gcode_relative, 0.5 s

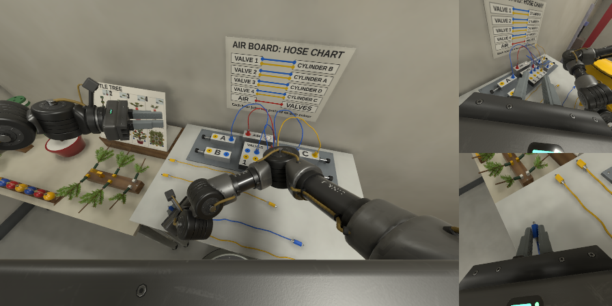R 317 208 58, 42 57 -71, 82 -57 3, 13. L 479 203 343, 33 -90 -28, -94 -34 1, 28. Base. Head 0 53. Camera 125 0 650, 61 0 -80, 0 -100 0

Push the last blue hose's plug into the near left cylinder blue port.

T1 G91 G1 X39.3 Y-7.2 Z46.1 A-25.2 B-17.8 C34.5 S0.0
